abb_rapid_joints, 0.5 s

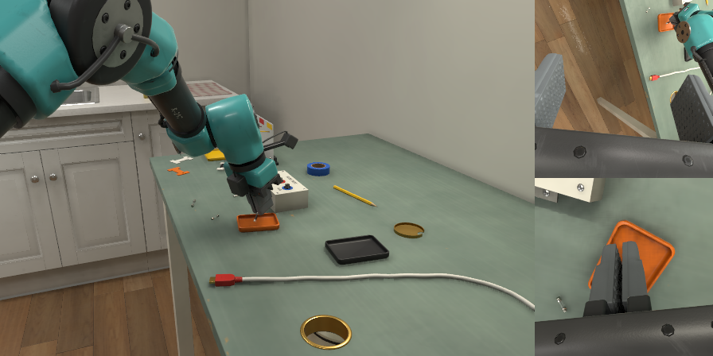R joints -20 55 83 -44 38 -128, 779 -31 41, 34 -1 -94, -2 -100 1, 4. L joints -33 -14 139 -59 39 -72, 407 198 348, 67 -4 -74, 47 -75 47, 94. Camera 203 -594 394, 68 65 -35, 69 -73 -1
T_ROB_R: MoveAbsJ [-20.1,54.9,82.8,-44.2,38.0,-128.0], vmax, fine, tool0;
T_ROB_R: g_MoveTo 3.5;
T_ROB_L: MoveAbsJ [-32.9,-14.1,139.0,-59.0,39.4,-71.7], vmax, fine, tool0;
T_ROB_L: g_MoveTo 94.0;

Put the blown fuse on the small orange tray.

T_ROB_R: MoveAbsJ [-19.9,55.2,83.1,-44.8,37.5,-127.4], vmax, fine, tool0;
T_ROB_R: g_MoveTo 13.6;
